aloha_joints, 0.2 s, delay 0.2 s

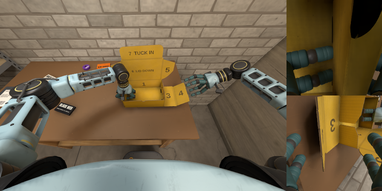R joints 54 69 -61 83 133 -77 -89, 477 -274 973, 0 81 -58, 0 58 81, 95, tips 19 -56 131, 19 56 131, -19 55 131, -19 -55 131. L joints 74 32 -90 92 76 -83 -29, 479 107 866, 0 1 -100, 0 100 1, 3, tips 19 13 107, 19 -6 105, -19 -7 105, -19 13 106. Torso joints 713. Base. Head 0 55. Camera 124 -2 1402, 57 0 -82, 0 -100 0
[1.290, 0.560, -1.563, 1.614, 1.320, -1.442, -0.499, 0.03, 0.019, 0.013, 0.107, 0.019, -0.006, 0.105, -0.019, -0.007, 0.105, -0.019, 0.013, 0.106, 0.941, 1.208, -1.061, 1.450, 2.327, -1.350, -1.551, 0.85, 0.019, -0.056, 0.131, 0.019, 0.056, 0.131, -0.019, 0.055, 0.131, -0.019, -0.055, 0.131, 0.713, 0.000, 0.000, 0.000, -0.002, 0.963]

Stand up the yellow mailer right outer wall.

[1.285, 0.559, -1.563, 1.608, 1.322, -1.435, -0.504, 0.00, 0.019, 0.004, 0.101, 0.019, 0.004, 0.097, -0.019, 0.003, 0.097, -0.019, 0.001, 0.097, 0.902, 1.170, -1.115, 1.394, 2.333, -1.298, -1.639, 0.85, 0.019, -0.055, 0.131, 0.019, 0.056, 0.131, -0.019, 0.056, 0.131, -0.019, -0.056, 0.131, 0.713, 0.000, 0.000, 0.000, -0.005, 0.962]
